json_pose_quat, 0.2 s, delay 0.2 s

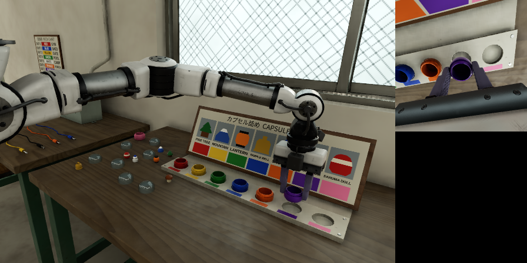R 740 -376 62, 0 -1 -100, 3 -100 1, 44. Base. Camera 137 -526 416, 75 58 -33, 62 -79 2
{"arm": {"position": [0.740, -0.376, 0.062], "rotation": [0.004, 1.000, 0.016, 0.002], "gripper": 0.044}, "base": [0.000, 0.000, 0.000]}

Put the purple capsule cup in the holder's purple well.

{"arm": {"position": [0.740, -0.377, 0.057], "rotation": [0.006, 1.000, 0.015, 0.003], "gripper": 0.042}}
